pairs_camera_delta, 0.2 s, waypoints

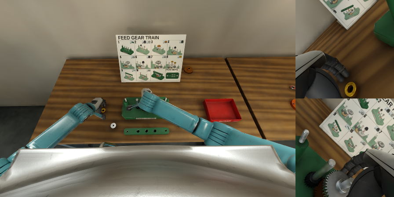R -11 20 690, 0 50 86, -1 -86 50, 58, tips 15 10 124, 24 83 125, 6 83 125. L -276 69 741, 0 50 87, 2 87 -50, 50, tips 15 -14 124, 23 -80 125, 7 -79 125. Base. Camera 696, 0 -50 -87

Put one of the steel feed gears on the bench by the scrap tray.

R: position x=+0 y=-6 z=-10 rotation rx=+0.1 ry=+0.0 rz=+0.0 grip=-15 thumb thumb_x=+1 thumb_y=+22 thumb_z=-3 index index_x=-1 index_y=-11 index_z=-1 middle middle_x=+0 middle_y=-11 middle_z=-2 | L: position x=+0 y=-19 z=-32 rotation rx=+0.0 ry=-0.1 rz=+0.0 grip=-13 thumb thumb_x=+0 thumb_y=-8 thumb_z=+0 index index_x=+1 index_y=+3 index_z=+0 middle middle_x=+0 middle_y=+2 middle_z=+0 | base forward=+0 left=+0 turn_left=+0.0
